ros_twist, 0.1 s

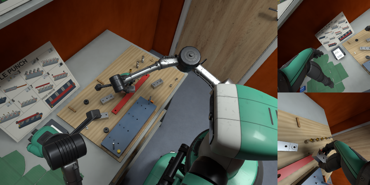R 551 -118 950, -27 -21 -94, 59 -81 2, 25, tips 15 27 124, 24 67 125, 6 67 125, -10 42 56, -22 41 51. L 492 338 1220, 0 0 -100, -100 0 0, 96, tips 15 12 123, 21 -106 124, 4 -106 125, -13 -107 122, -28 -104 102. Base. Camera 228 394 1813, 25 -50 -83, -83 -55 8

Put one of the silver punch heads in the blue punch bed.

right_twist: {linear: {x: -0.200, y: 0.179, z: 0.003}, angular: {x: -0.01, y: -0.04, z: -1.27}}
right_gripper: {position: 0.010}
right_thumb: {thumb_x: 0.000, thumb_y: 0.000, thumb_z: 0.000}
right_index: {index_x: 0.000, index_y: 0.000, index_z: 0.000}
right_middle: {middle_x: 0.000, middle_y: 0.000, middle_z: 0.000}
right_ring: {ring_x: 0.000, ring_y: 0.000, ring_z: 0.000}
right_little: {little_x: 0.000, little_y: 0.000, little_z: 0.000}
left_twist: {linear: {x: 0.000, y: 0.000, z: 0.000}, angular: {x: 0.00, y: 0.00, z: 0.00}}
left_gripper: {position: 0.096}
left_thumb: {thumb_x: 0.000, thumb_y: 0.000, thumb_z: 0.000}
left_index: {index_x: 0.000, index_y: 0.000, index_z: 0.000}
left_middle: {middle_x: 0.000, middle_y: 0.000, middle_z: 0.000}
left_ring: {ring_x: 0.000, ring_y: 0.000, ring_z: 0.000}
left_little: {little_x: 0.000, little_y: 0.000, little_z: 0.000}
cmd_vel: {linear: {x: 0.000, y: 0.000}, angular: {z: 0.00}}
